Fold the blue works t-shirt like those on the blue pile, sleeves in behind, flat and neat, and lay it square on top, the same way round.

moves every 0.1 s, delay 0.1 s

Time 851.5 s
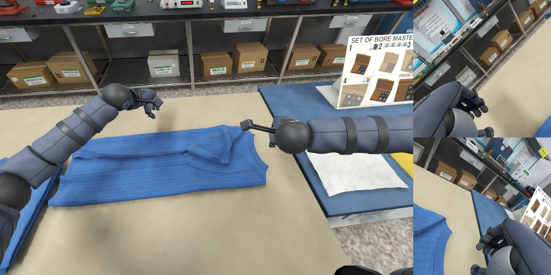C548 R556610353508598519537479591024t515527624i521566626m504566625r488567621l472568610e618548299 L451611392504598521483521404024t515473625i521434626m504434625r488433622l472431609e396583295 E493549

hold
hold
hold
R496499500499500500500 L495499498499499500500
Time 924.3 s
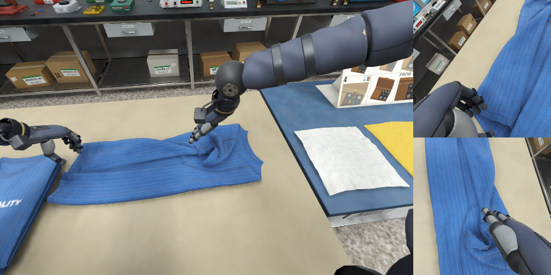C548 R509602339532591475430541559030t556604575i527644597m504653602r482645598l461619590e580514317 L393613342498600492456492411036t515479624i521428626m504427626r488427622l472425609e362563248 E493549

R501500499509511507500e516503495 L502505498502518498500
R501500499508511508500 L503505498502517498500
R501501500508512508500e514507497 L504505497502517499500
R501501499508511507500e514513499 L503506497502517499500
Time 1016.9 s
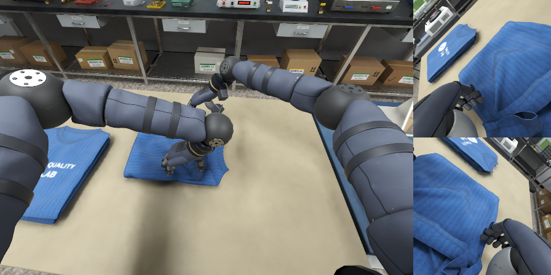C548 R497616387508600498402508516070t515504624i521589625m504589625r488590622l473589609e569556327 L485616332509600497596491473071t515496624i521411625m504410625r488410622l473412609e432541317 E493549

R500500500
hold
hold
hold
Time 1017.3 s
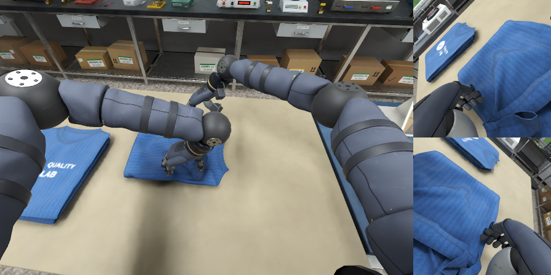C548 R497616387510599498402511517070t515504624i521589625m504589625r488590622l473589609e567555328 L485616332510599497596490473071t515496624i521411625m504410625r488410622l473412609e430541317 E493549

hold
R498501499499499496500 L499501501499499496500
R497502499499499492500 L499503502498498492500
R494503500499499490500 L498504502498498489500
R494504500499499488500 L498504501498498488500
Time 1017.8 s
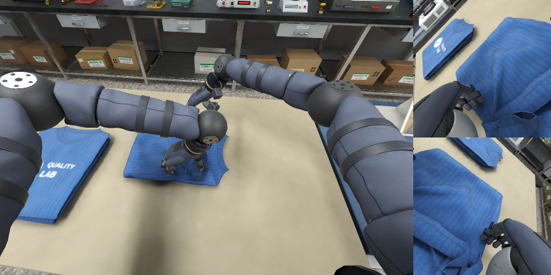C548 R497616387516599497403516516070t515504624i521589625m504589625r488590622l473589609e564554328 L485617332516599496595484475071t515496624i521411625m504410625r488410622l473412609e427542316 E493549

R495504499499498488500 L499504501497497488500e481504495
R496504499498498488500 L500504502497497489500
R497504500498499489500 L499503502498498490500
R497502500499499491500 L499503501498498490500
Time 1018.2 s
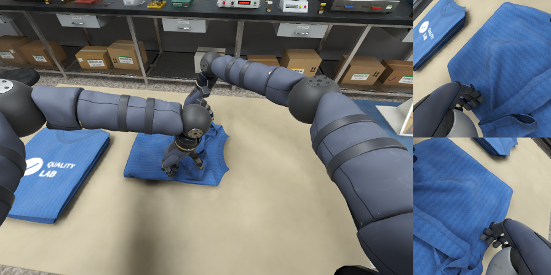C548 R495618386534594495407534513070t515504624i521589625m504589625r488590622l473589609e552552329 L485618333533594493592466480071t515496624i521411625m504410625r488410622l473412609e418544314 E493549

R501501499500499494500 L502502500
R505500499 L507501499
R509500499e509496501 L511500499500501500500
R510501499e512495500 L511500499
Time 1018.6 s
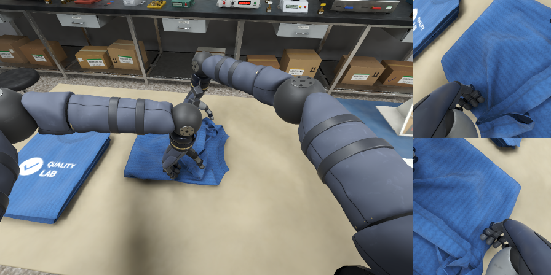C548 R496618386542590495410543511070t515504624i521589625m504589625r488590622l473589609e547552329 L487619333541591492589458482071t515496624i521411625m504410625r488410622l473412609e416547313 E493549

R509501499 L509500499
R508500498 L509500498
R509500499 L511500498
R511500499500499500500 L512500498
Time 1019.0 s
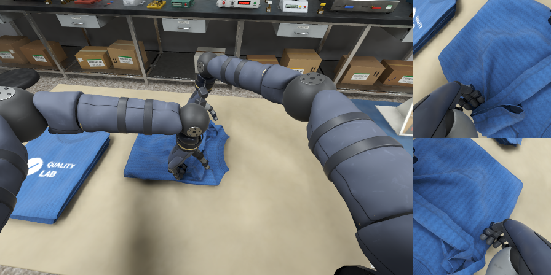C548 R500618386542591495410542511070t515504624i521589625m504589625r488590622l473589609e552551329 L491619332541591491589458481071t515496624i521411625m504410625r488410622l473412609e419547315 E493549

R511500499 L511500498500501500500
R510500499 L511500499
R510500498 L511500499
R511500498 L512500498m500501500
